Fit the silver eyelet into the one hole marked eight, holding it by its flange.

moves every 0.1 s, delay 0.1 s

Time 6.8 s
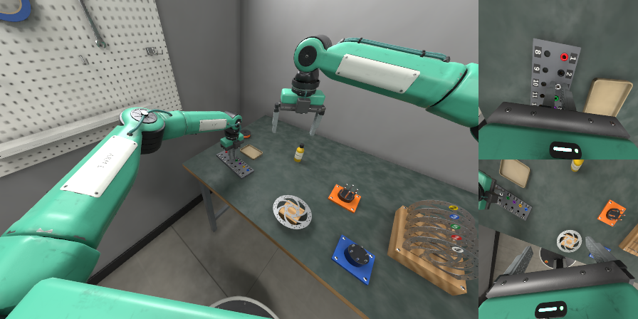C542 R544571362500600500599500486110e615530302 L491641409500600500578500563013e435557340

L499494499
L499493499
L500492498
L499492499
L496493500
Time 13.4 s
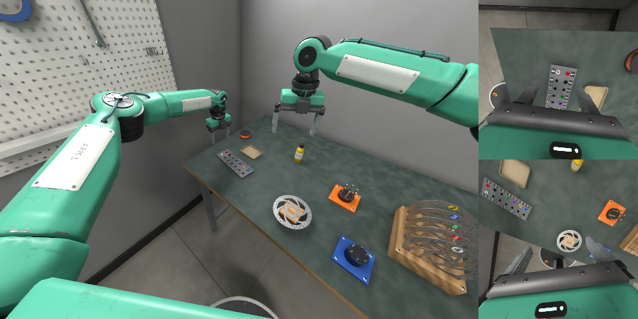C542 R544572362500600500599500486110e615530302 L476619416500600500578500563075e427546339

done
